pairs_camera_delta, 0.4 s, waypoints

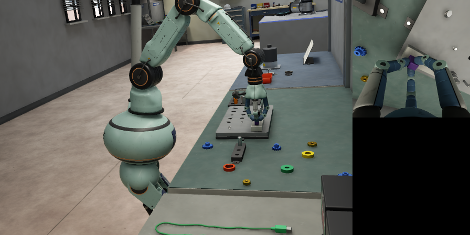R 335 4 1639, 10 95 29, 27 -31 91, 12, tips 0 -12 144, 14 8 145, -12 6 145. Base. Camera 572, -11 -95 -29

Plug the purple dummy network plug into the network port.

position x=+1 y=+10 z=+4 rotation rx=+0.1 ry=+0.0 rz=+0.2 grip=+11 thumb thumb_x=+0 thumb_y=+23 thumb_z=-16 index index_x=-34 index_y=-19 index_z=-28 middle middle_x=+34 middle_y=-19 middle_z=-30 | base forward=+0 left=+0 turn_left=+0.0
